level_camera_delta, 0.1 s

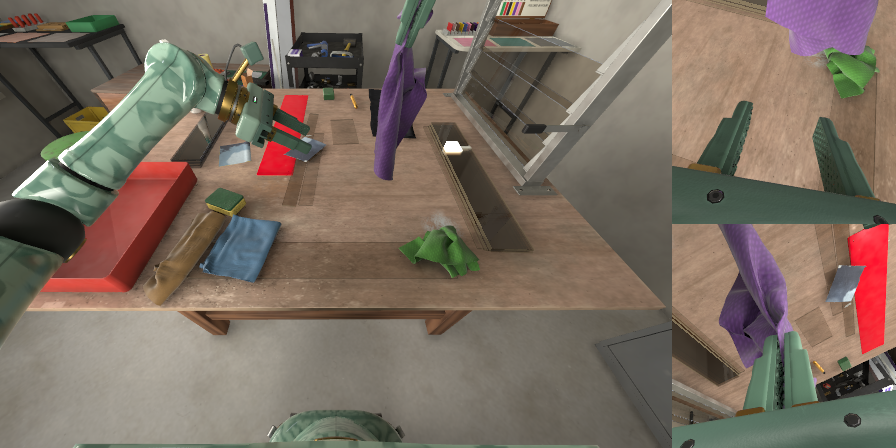R 102 76 420, -12 90 42, -96 -21 16, 4. L -66 244 432, 81 56 16, 12 11 -99, 50. Base. Head 0 50. Camera 496, 0 77 64, 100 0 0

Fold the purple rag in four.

R500500500500500500502 L500500500 B500500500
